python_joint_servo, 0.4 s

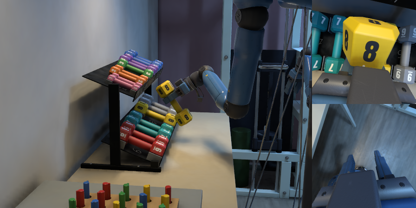R joints 42 -8 140 14 -106 -24, 372 -402 212, 46 -10 -88, -20 -98 1, 49. L joints -17 8 106 -48 -85 55, 584 239 200, 55 61 -58, 74 -68 -1, 37. Torso joints 645. Base. Camera -996 1358 587, 81 -54 -21, -56 -83 0
right.servo_j([0.730, -0.139, 2.441, 0.247, -1.852, -0.410])
right.gripper.move(0.049)
left.servo_j([-0.293, 0.148, 1.843, -0.835, -1.486, 0.962])
left.gripper.move(0.037)
torso.move(0.645)
base.move(0.000, 0.000, 0.000)

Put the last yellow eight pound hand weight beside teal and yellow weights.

right.servo_j([0.743, -0.146, 2.444, 0.256, -1.848, -0.420])
left.servo_j([-0.265, 0.157, 1.885, -0.806, -1.508, 0.918])
left.gripper.move(0.027)
torso.move(0.647)
